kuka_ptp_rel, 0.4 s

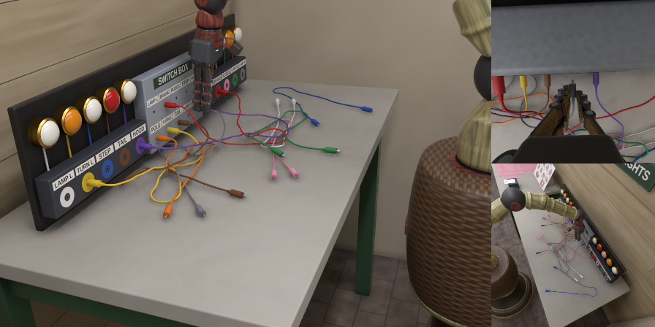R joints 5 27 21 73 1 50 -6, 748 -61 887, 15 0 -99, 0 -100 0, 12. Torso joints 97. Base. Camera 127 1161 1331, 35 -84 -42, -93 -37 -4

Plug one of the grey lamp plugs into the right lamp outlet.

PTP_REL {A1 -0.08, A2 1.32, A3 0.51, A4 -0.49, A5 0.01, A6 -1.35, A7 0.05}
GRIP(6.5)
